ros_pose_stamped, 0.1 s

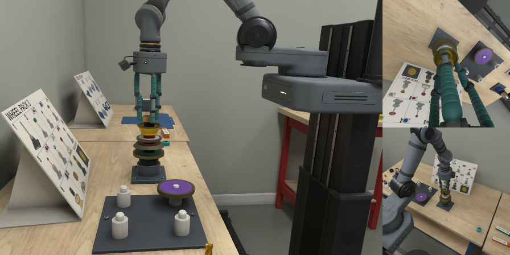R 514 -69 201, 0 -1 -100, -97 26 0, 47. Base. Camera 535 909 403, -15 -96 -23, -99 15 4
pose: {position: {x: 0.5139, y: -0.0692, z: 0.2010}, orientation: {x: 0.610, y: -0.793, z: 0.003, w: 0.002}}
gripper: {position: 0.0468}
base: {forward: 0.0000, left: 0.0000, turn_left: 0.000}

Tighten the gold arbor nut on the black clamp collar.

pose: {position: {x: 0.5139, y: -0.0693, z: 0.2010}, orientation: {x: 0.780, y: -0.625, z: 0.003, w: 0.001}}
base: {forward: 0.0000, left: -0.0001, turn_left: 0.000}
